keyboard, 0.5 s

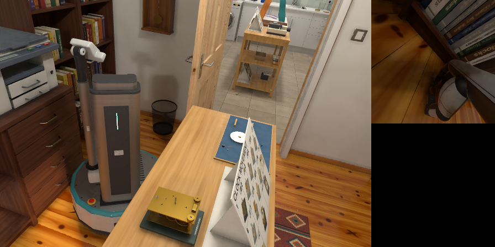R -661 1537 1846, 7 96 26, -92 -4 40, 18, tips 24 39 154, 24 95 156, 9 62 105, -14 57 94, -30 55 84. Base. Camera 1537, 6 54 84, 99 -10 0

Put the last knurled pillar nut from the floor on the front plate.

> x10 thumb 0 2 0 index 1 -7 0
